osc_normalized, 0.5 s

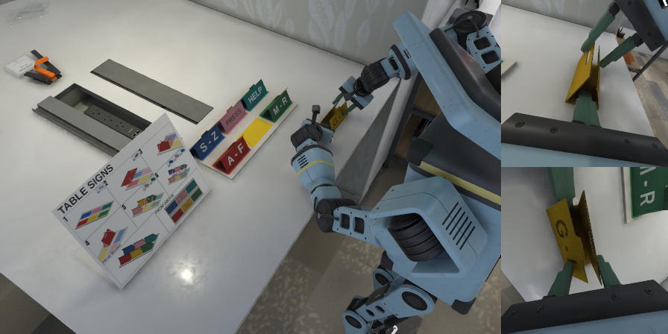R 492 -286 49, 45 5 -89, 88 10 46, 44. L 488 -192 15, 12 -87 -48, -99 -14 0, 0. Base. Camera -51 844 1141, 42 -48 -77, -75 -66 0

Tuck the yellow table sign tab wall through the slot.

[0.004, -0.001, 0.002, 0.005, 0.012, -0.003, 0.20, 0.000, 0.000, 0.000, 0.000, 0.000, 0.000, 1.00, 0.000, 0.000, 0.000]
